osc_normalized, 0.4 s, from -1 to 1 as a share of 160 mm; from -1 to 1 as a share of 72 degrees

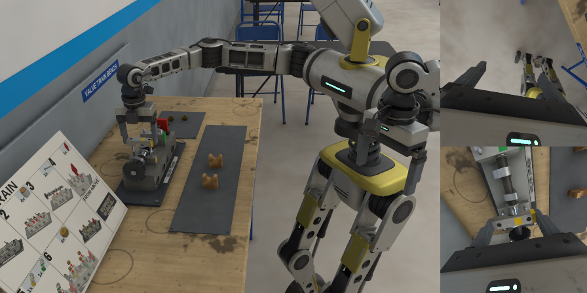R 575 -326 153, 0 0 -100, -82 57 0, 83. L 257 311 292, 0 0 -100, 0 -100 0, 110. Base. Camera 833 748 745, -38 -77 -50, -89 46 -4

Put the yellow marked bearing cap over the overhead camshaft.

[-0.002, -0.002, -0.078, 0.000, 0.000, 0.000, -0.27, 0.000, 0.000, 0.000, 0.000, 0.000, 0.000, -1.00, 0.000, 0.000, 0.000]
